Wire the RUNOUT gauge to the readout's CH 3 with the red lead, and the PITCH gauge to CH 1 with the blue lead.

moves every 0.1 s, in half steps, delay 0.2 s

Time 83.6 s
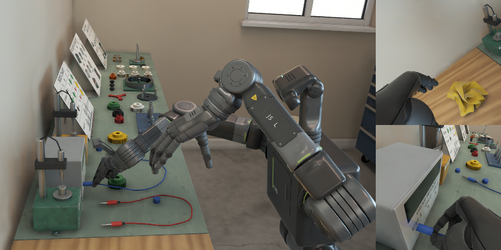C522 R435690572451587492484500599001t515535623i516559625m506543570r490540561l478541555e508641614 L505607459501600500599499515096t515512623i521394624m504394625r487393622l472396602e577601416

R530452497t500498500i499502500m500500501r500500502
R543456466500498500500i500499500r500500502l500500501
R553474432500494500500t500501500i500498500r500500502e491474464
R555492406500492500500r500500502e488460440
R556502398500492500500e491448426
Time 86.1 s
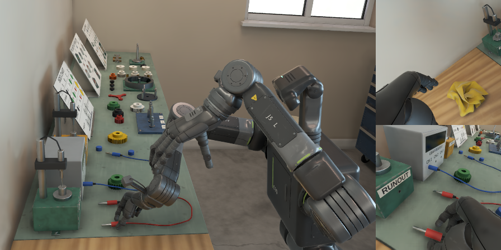C522 R461698530452586486473500596015t515526624i515568625m506543574r490540566l479539560e505633584 L505607459500600500599500515096t515512623i521394624m504394625r487393622l472396602e577601416

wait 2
Rt500505500i500495500
hold
Ri500495500
Rt499504500i500495500
Rt499504500i500494500
Rt499504500i500494500
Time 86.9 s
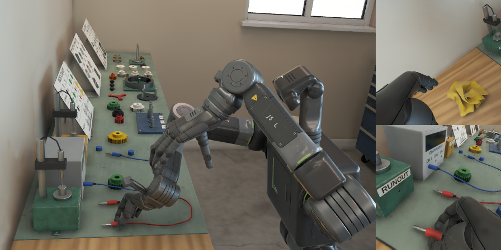C522 R461698530452586486473500596008t516530624i515564626m506543574r490540566l479539560e505633584 L505607459500600500599500515096t515512623i521394624m504394625r487393622l472396602e577601416

Rt499505500i501494500
Rt500504499i501495499
Rt500511496i502488495m500500498r500500498l500500498
Rt501518493i503482492m500500497r500500497
R500486502t501521492i503481492m500500497r500500497l501500497
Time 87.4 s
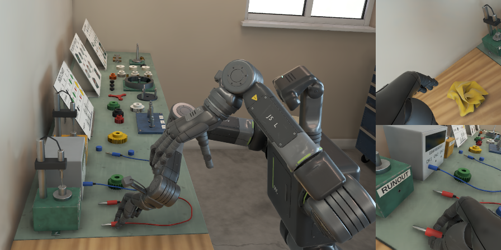C522 R461698530452586486473500596003t516533625i516559626m506543574r490540566l479539560e505633584 L505607459500600500599500515096t515512623i521394624m504394625r487393622l472396602e577601416

R500462504m500500497r500500497
R484446511500506500500t502518494i503485494m500500497r500500497l501501498
R459448529500514500500t502511497i502490497m500500497r500500497l501501498
R443468538500520500500t501509497i501492497m500500497r500500497l500500498
R443486536500518502500m500500497l500500498
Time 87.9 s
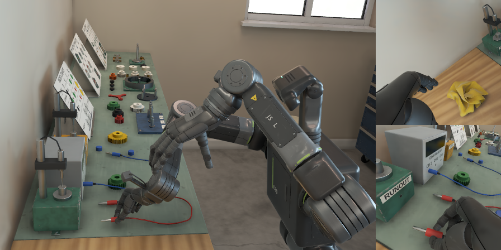C522 R459691532452587488476500597002t515534624i516558625m506544569r490540561l479540556e506630585 L505607459500600500599500515096t515512623i521394624m504394625r487393622l472396602e577601416

R461498525500512502500i501492497m500500497r500501497l500500498
R484500513t501510497m500500497l500501498
R498498506500502500500
Rm500501498r499501499l500501499
hold
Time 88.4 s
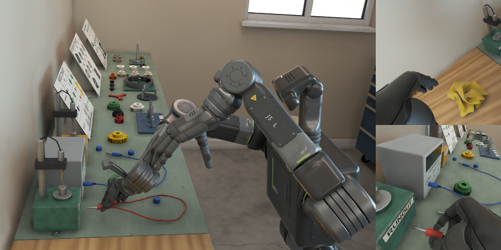C522 R449689538450586493486500599003t515533624i516558625m506544564r491541557l479541552e506630585 L505607459500600500599499515096t515512623i521394624m504394625r487393622l472396602e577601416

R500498500
R490500500r500501499l500501499
R480500497500500498500
R476500497
R478498497
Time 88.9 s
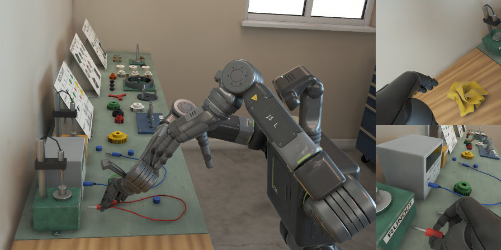C522 R448689537451587493486500599003t515533624i516558625m506545563r490542556l478542551e506631584 L505607459500600500599500515096t515512623i521394624m504394625r487393622l472396602e577601416

R484498499500500500500
R490496502
hold
hold
hold
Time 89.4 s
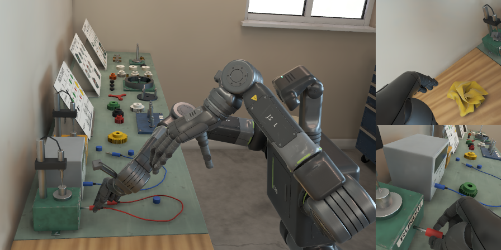C522 R443689537452587493487500599003t515533624i516558625m506545563r490542556l478542551e506632582 L505607459500600500599500515096t515512623i521394624m504394625r487393622l472396602e577601416

R496498500t503515496i502487496l500499500
R490498500t503519493i503482493
R486498499t503519493
R486496499t503519493
R486496497i503481492r500501500
R488496498t504521492i504479491
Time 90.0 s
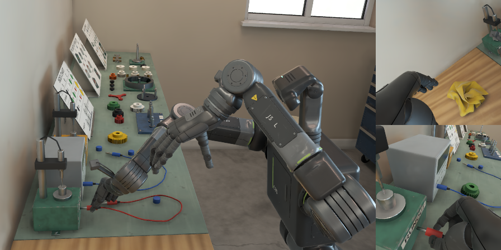C522 R441689536452587494487500599002t516535624i516558625m506545563r490542556l478541551e506632580 L505607459500600500599500515096t515512623i521394624m504394625r487393622l472396602e577601416

R490498500t504525490i505475489
R492498502t505529487i506472486
Rt506532485i507468484
Rt507535482i508465481
Rt507538479i508462477
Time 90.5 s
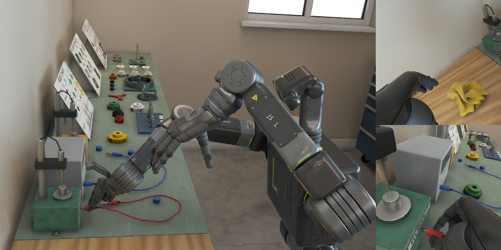C522 R439689536452587494487500599001t515535624i516558625m506545563r490543556l478541551e506633579 L505607459500600500599500515096t515512623i521394624m504394625r487393622l472396602e577601416

hold
hold
Rt504520492i504479491
R500498500t500499500i500499500
Rt500499500i500501500
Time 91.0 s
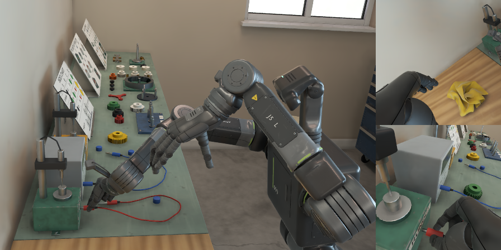C522 R439689536452587494487500599000t515536624i516558625m506545563r490543556l478541551e506633579 L505607459500600500599500515096t515512623i521394624m504394625r487393622l472396602e577601416

R504498502t500499500i500501500
R514500504t501499500i500501500
R524502507500498502500t501498500i500502500
R530502507500496502500t500493500i499506499m500499504r500498503l501499503
R528502507500496502500i499506499r500499503
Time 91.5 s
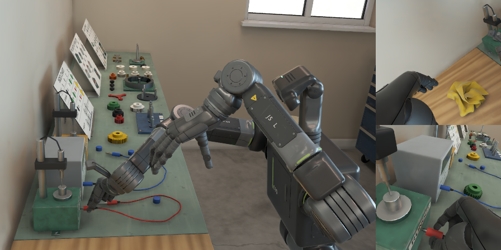C522 R440690536451587493487500599005t515533624i516561626m506545563r490543556l478541551e506633580 L505607458501600500599499515096t515512623i521394624m504394625r487393622l472396602e577601416

R518500505t500496500m500499508r500498506l501498504
Ri500501500r500499504l500499505
Rm500501504l500500503
Rt500501500m500500502r500500502l500500503
Rm500500502r500500502
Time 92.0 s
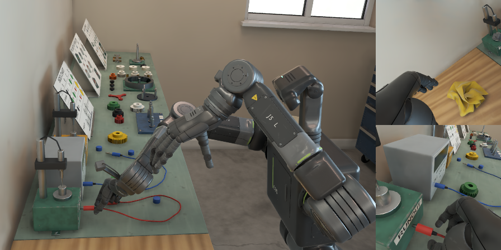C522 R444690537450587492485500599013t515527624i515567625m506543571r490541562l478539557e505632583 L505607459500600500599500515096t515512623i521394624m504394625r487393622l472396602e577601416

Rt500504500i500496500m500500503r500499503l501499502
R500500502l501500501
R498500502t500503500i500496500
Rt500503500i501496500r500500501
Rt500503500i501496500
Rt500503500i501495500
